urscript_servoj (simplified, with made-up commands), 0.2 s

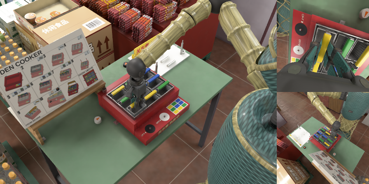R joints 115 30 61 116 -76 -68 -5, 630 -28 160, 0 0 -100, 99 -14 0, 16. Torso joints 666. Base. Camera 79 664 1233, 41 -52 -75, -79 -61 0
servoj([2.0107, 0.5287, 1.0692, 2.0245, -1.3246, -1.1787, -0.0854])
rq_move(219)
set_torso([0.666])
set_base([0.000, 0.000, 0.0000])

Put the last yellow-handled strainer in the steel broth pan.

servoj([1.9904, 0.5247, 1.0515, 2.0246, -1.3531, -1.1563, -0.0769])
rq_move(255)
set_base([0.000, 0.000, 0.0003])
